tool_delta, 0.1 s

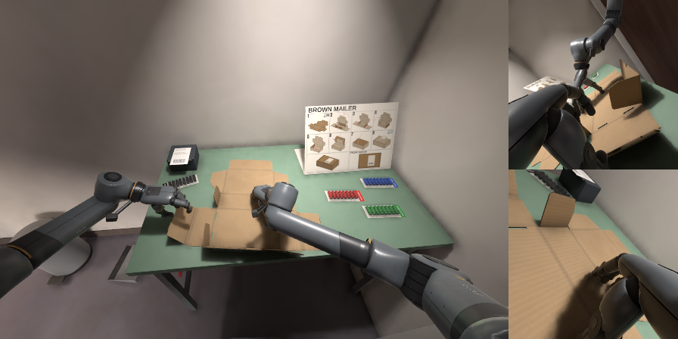R 26 637 440, 0 100 3, -40 -3 91, 96, tips 17 -11 122, 29 106 123, 6 107 124, -18 107 121. L -252 577 378, 39 92 3, -92 39 -8, 36, tips 18 -10 112, 27 -82 114, 6 -44 75, -13 -40 67. Base. Head -1 45. Camera 654, 0 70 71, 100 0 0

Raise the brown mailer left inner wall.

R498498514501500501491t504504501m500498501r500500500 L497505508499501500497t499497501i500500500m500500500r500500500 B500500500
